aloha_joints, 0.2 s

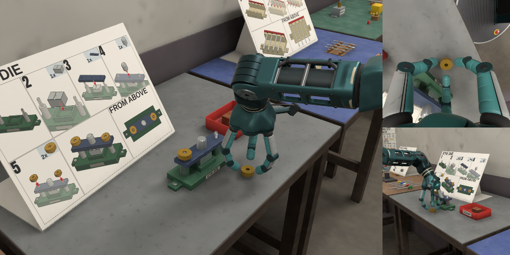R joints -23 -2 83 -40 -72 -97, 377 51 34, 0 0 -100, -64 77 0, 42, tips 0 -29 152, 25 14 152, -26 15 152. Torso joints 828. Base. Camera -129 558 549, 70 -49 -52, -57 -82 0
[-0.397, -0.043, 1.456, -0.702, -1.260, -1.701, 0.28, 0.000, -0.029, 0.152, 0.025, 0.014, 0.152, -0.026, 0.015, 0.152, 0.828, 0.000, 0.000, 0.000]

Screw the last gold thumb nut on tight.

[-0.399, -0.031, 1.392, -0.715, -1.219, -1.660, 0.28, 0.000, -0.030, 0.152, 0.025, 0.014, 0.152, -0.025, 0.015, 0.152, 0.828, 0.000, 0.000, 0.000]
